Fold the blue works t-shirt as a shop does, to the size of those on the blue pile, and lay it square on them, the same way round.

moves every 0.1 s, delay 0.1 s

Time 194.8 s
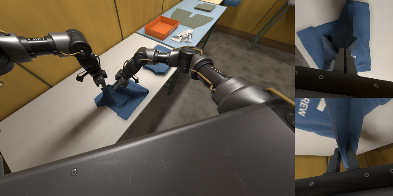C560 R441637348432571482526500403009e547575342 L429630345501600500460500592003e390537304 E485560

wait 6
L500500500500500500532
hold
hold
hold
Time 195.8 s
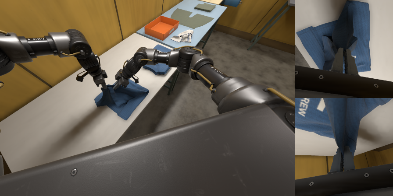C560 R441637348432571482526500403004e547575342 L429630345501600500460500592020e390537304 E485560

hold
hold
L502501500500501500500
L504502501500503500500
L507504501500505500500
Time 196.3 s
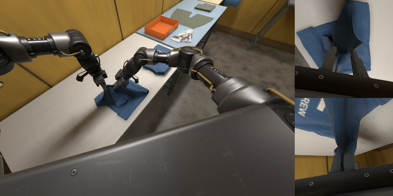C560 R441637348432571482526500403004e547575342 L430631345501600500461500592035e391538305 E485560

L508504502500507500500
L508504502500507501500
L506504502500505500500
L505503501500503500500
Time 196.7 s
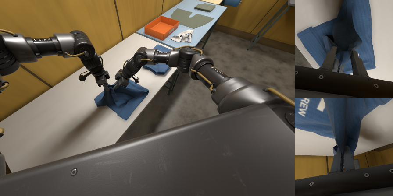C560 R441637348432571482526500403004e547575342 L433632346500600500469500595035e394538306 E485560

hold
hold
hold
hold
hold
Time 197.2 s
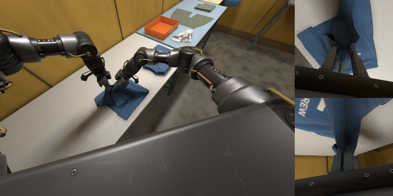C560 R441637348432571482526500403004e547575342 L433633346500600500471500596035e394539306 E485560

hold
L501501500
L502502500500500500492
L502502500
L502502501
hold
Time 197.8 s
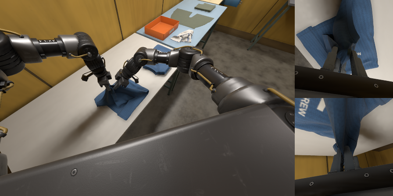C560 R441637348432571482526500403004e547575342 L434634346500600500471500596027e395539307 E485560

L501501500500500500494
hold
hold
hold
L500499500500500500491
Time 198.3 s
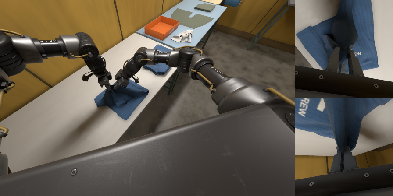C560 R441637348432571482526500403004e547575342 L434634346500600500471500596021e395540307 E485560

hold
L500500500500500500503
hold
L500500499500500500492
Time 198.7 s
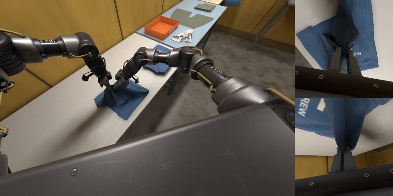C560 R441637348432571482526500403004e547575342 L434634346500600500471500596015e395540307 E485560

L500499500500500500492
L500499500500500500492
hold
hold
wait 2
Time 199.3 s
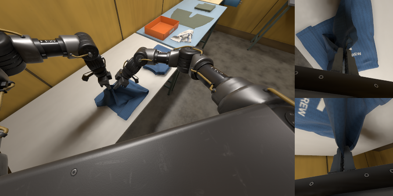C560 R441637348432571482526500403004e547575342 L434634346500600500471500596007e395539307 E485560

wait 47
R500500500500501500511
hold
hold
hold
hold
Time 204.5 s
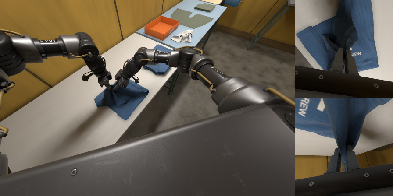C560 R441637348432571482525500403015e547576342 L434634346500600500471500596007e395539307 E485560

L500500500
R501499500500499500511
R502497500
R504495502
R505494502
